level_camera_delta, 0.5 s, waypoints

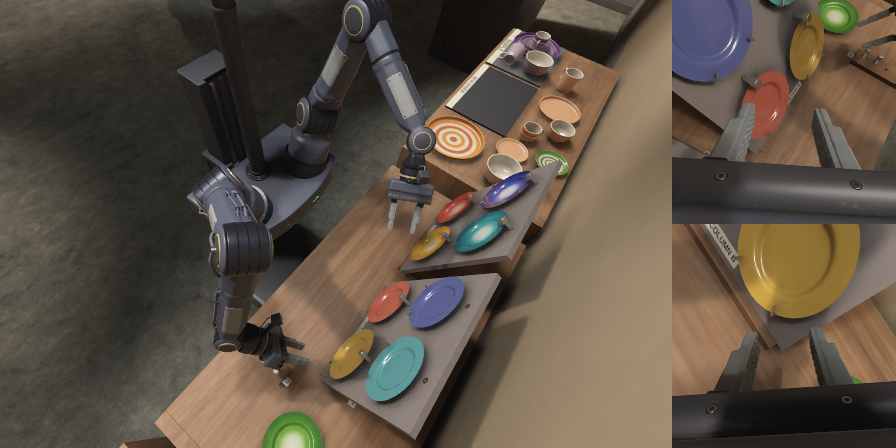R -33 973 148, 78 62 -11, 28 -50 -82, 44. L 222 736 430, -11 70 -70, -99 -1 16, 50. Base. Camera 1147, 6 86 51, 100 -6 0

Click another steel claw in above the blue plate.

R403547506540563504500 L500500500 B500500500
